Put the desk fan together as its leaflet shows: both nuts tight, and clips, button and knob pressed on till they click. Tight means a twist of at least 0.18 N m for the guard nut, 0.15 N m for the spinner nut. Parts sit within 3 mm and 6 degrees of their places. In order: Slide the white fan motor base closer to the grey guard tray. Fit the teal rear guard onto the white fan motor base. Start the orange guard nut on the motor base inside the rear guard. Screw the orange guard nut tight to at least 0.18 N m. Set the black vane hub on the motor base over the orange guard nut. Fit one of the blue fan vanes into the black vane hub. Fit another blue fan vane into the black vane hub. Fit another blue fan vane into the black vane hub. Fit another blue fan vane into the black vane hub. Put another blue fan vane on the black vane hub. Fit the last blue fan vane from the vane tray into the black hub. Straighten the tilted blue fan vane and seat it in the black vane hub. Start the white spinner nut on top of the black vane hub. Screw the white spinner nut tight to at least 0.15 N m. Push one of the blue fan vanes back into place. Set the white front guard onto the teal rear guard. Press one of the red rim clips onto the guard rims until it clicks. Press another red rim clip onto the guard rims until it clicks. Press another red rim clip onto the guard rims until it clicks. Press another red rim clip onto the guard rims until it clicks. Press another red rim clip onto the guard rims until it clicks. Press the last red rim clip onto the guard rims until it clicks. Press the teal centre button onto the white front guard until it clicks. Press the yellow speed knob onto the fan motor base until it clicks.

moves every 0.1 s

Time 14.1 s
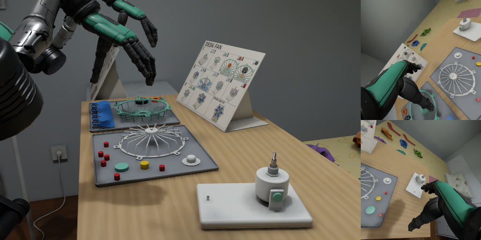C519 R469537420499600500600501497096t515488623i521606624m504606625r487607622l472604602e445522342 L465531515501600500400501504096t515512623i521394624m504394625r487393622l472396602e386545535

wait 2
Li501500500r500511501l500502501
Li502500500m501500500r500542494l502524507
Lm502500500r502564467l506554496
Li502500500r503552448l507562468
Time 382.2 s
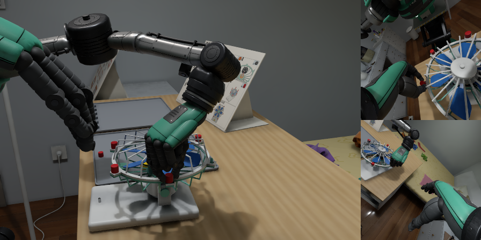C519 R463528318500600500591500540096t515488623i521606624m504606625r487607622l472604602e396526252 L496574384505600500589495546001t516464624i516441625m507455563r490457556l478458551e451519440

L500498499
L500498500
hold
hold
Lt501488496i502512496
Lt500493498i500507498
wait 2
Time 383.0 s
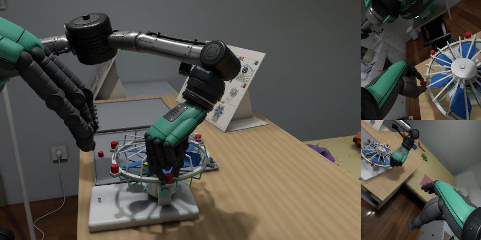C519 R463528318500600500591500540096t515488623i521606624m504606625r487607622l472604602e396526252 L496573384505600500589495546003t516465624i516439626m507455563r490457556l478458551e451519440

Lt500496499i501504499
Lt500499500i501500500
Lt500501500i500499500
Lt500501500i500499500
Lt500502500i500498500
Lt500503500i500498500
Li500497500
Lt500503500i500499500m500500502r500501502l500501501
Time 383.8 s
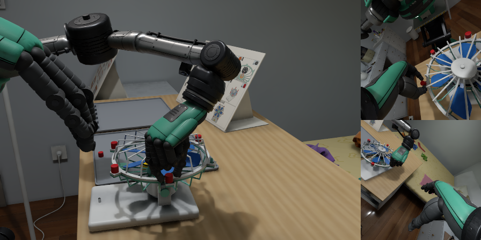C519 R463528318500600500591500540096t515488623i521606624m504606625r487607622l472604602e396526252 L496573384505600500589495546008t516468625i516436626m507455563r490457556l478458551e451519440

Li499500500m500502507r500500504l500500503
Li499500500m500501508r500501504l501501504
L500493500t499501500m500501507r500502507l501503504
L500483500m499500505l501502505
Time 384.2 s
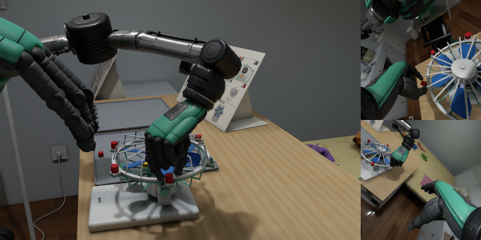C519 R463528318500600500591500540096t515488623i521606624m504606625r487607622l472604602e396526252 L496571384505600500589496546009t515470625i515435626m507457571r490459563l478461556e451519440

L499468500500495500500t500502500i500499500m499500502
L499454500500489500500m500500502r500500502e495478505
L493452512500483501500t500501500l500500502e489475525
Re499499499 L481464530500479501500m500500502e481477553
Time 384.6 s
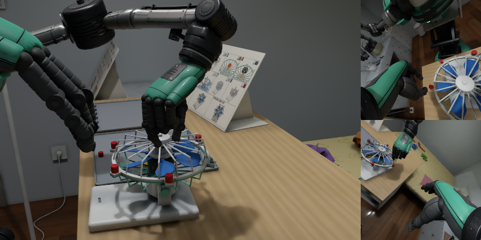C519 R463528317500600501591500540096t515488623i521606624m504606625r487607622l472604602e396526252 L494554387504600501579496561011t515472625i515434626m507457573r490460566l478461559e449511444

L471482546500478501500e471485573
L465499554500480501500e462495577
L463508557499481501500e455501573
L462513557499481501500
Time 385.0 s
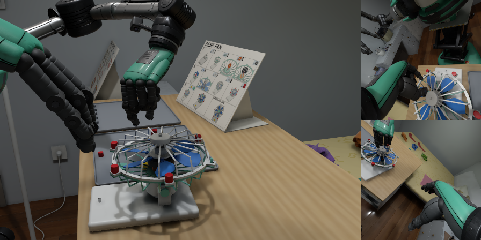C519 R463528318500600500591500540096t515488623i521606624m504606625r487607622l472604602e396526252 L480554410503600501558497581012t515472625i515434626m506457574r490460566l478461560e435508475

L463510557499481501500
L462512557500482502500
L463512558500482502500
L463513557500482501500
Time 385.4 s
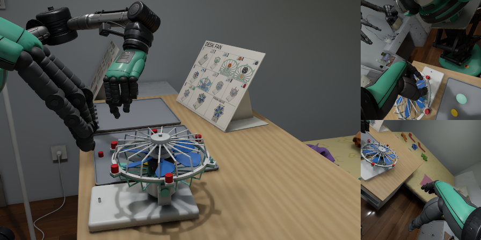C519 R463528318500600501591500540096t515488623i521606624m504606625r487607622l472604602e395526252 L465559433502600500535499594012t515472625i515434626m506457574r490460566l478461560e412516498

L463513557500481501500
L463512557500481501500
L464515557500481501500
L465521555500480502500e438545499
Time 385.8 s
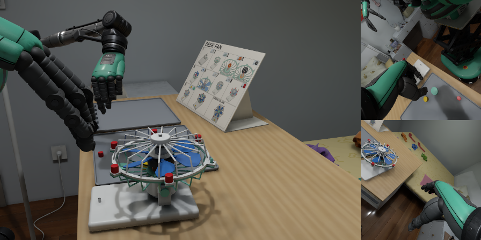C519 R463528318500600501591500540096t515488623i521606624m504606625r487607622l472604602e396526252 L450565456502600499508501600012t515472625i515434626m506457574r490460566l478461560e383533507

L470532547500479502500
L477545535500479501500
L485549523501482501500
L493540511501487501500
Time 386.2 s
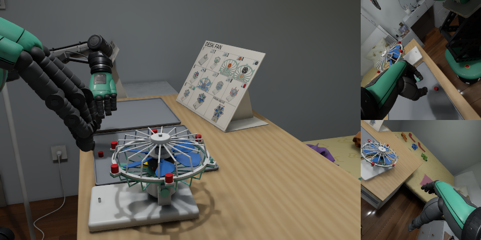C519 R462528318500600500591500540096t515488623i521606624m504606625r487607622l472604602e395526252 L442582469500600499480501598012t515472625i515434626m506457574r490460566l478461560e362547503

L498525504501492500500
L499511501
hold
hold
hold
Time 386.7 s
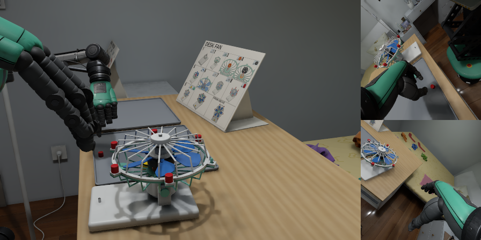C519 R463528318500600500591500540096t515488623i521606624m504606625r487607622l472604602e395526252 L442587470500600499476501597012t515472625i515434626m506457574r490460566l478461560e358548502

L500509499e500504499
L499519499499500500500e498505498
L499526499e497503498
L499526499e499500499
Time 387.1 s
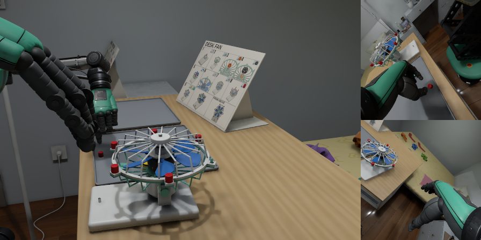C519 R463528318500600500591500540096t515488623i521606624m504606625r487607622l472604602e396526252 L442593469500600499476501597012t515472625i515434626m506457574r490460566l478461560e357550501

L499523499e499501499
L499518500
L500513500
L499513500
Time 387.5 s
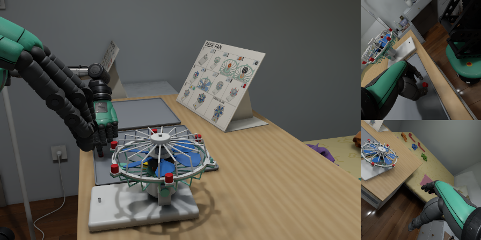C519 R463528318500600500591500540096t515488623i521606624m504606625r487607622l472604602e395526252 L441601469500600499476501597012t515472625i515434626m506457574r490460566l478461560e357550501

L500508500
hold
hold
Lt500497500i500504500
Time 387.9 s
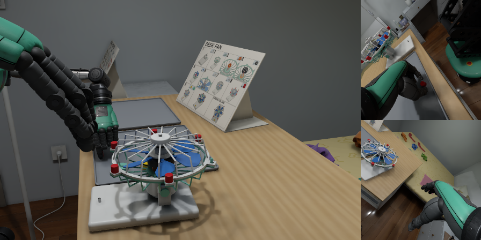C519 R463528318500600500591500540096t515488623i521606624m504606625r487607622l472604602e395526252 L441604469500600499476501597011t515472625i515434626m506457574r490460566l478461560e357549501

Lt500494500i500506500
Li501506500
Lt500495500i501507500
Lt500495500i501507500
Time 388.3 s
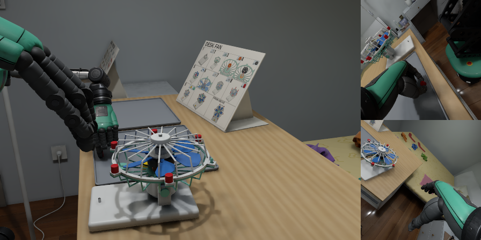C519 R463528318500600500591500540096t515488623i521606624m504606625r487607622l472604602e395526252 L441604469500600499476501597004t515467625i516440626m506457574r490460566l478461560e357549501

Lt500496498i500505498m500500499l501500499
Lt501492497i501508496m500500497r500500498l501499498
Lt501488495i502511495r500500497l501500497
Lm500500497
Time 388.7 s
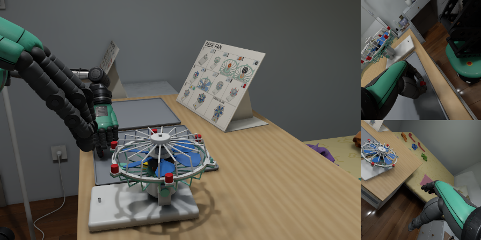C519 R463528318500600500591500540096t515488623i521606624m504606625r487607622l472604602e395526252 L441604469500600499476501597002t515467624i516442625m506457572r490459564l479461558e357549501

Lm500500497r500500497l500500497
Lm500500497r500500497
Lt502489497m500500497l501499498
Lm500500497r500500497l501499498
